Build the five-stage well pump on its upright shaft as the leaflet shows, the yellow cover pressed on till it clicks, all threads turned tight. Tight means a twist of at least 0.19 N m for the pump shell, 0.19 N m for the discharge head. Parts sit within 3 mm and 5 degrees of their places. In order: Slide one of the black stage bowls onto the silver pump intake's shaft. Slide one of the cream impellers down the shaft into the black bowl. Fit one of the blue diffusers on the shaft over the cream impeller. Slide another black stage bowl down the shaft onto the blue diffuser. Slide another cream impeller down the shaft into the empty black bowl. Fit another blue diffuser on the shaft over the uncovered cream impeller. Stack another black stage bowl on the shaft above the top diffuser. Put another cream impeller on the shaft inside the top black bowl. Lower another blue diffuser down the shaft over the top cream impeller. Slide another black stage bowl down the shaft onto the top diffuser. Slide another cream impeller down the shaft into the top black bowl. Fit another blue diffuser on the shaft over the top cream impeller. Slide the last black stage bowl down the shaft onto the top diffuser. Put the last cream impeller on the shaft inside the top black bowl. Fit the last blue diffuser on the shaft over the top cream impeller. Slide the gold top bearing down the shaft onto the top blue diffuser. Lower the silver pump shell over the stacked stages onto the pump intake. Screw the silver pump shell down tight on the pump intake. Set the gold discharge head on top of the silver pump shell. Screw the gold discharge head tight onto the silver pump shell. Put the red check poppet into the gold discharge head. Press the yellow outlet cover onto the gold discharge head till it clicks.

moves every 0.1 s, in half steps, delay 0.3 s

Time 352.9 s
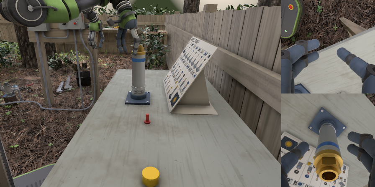C522 R486536454504600506435498576065t500458646i512540647m488540647e410497407 L433545557500600500557500582029t500524645i512477647m488477646e349497498

R561562408495522506500
R561558405495520506500
R558556403496516505500
R554556402497512503500
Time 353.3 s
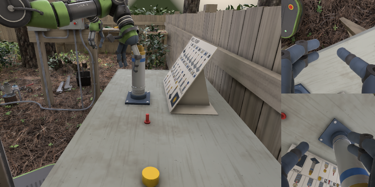C522 R490549439501600506439496579065t500458646i512540647m488540647e406497403 L433545557500600500557500582029t500524645i512477647m488477646e350497498

R546560401499506502500
R538564405500500500500
R526564420501496498500
R517558441501494498500
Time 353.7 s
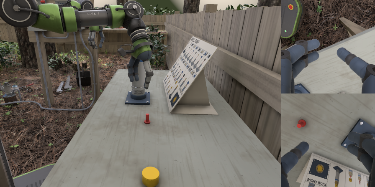C522 R500559422497600504448495585065t500458646i512540647m488540647e411497406 L433545557500600500557500582029t500524645i512477647m488477646e349497498

R506538467
hold
R498504496
hold
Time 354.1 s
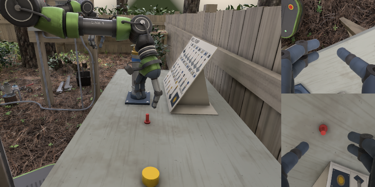C522 R506571408496600505447494585065t500458646i512540647m488540647e415497405 L433545557500600500557500582029t500524645i512477647m488477646e349497498

hold
R497506500t500504500i500496500m500496500
R497512500t500512500i500488500m500488500
R498516499t500512500i500488500m500488500
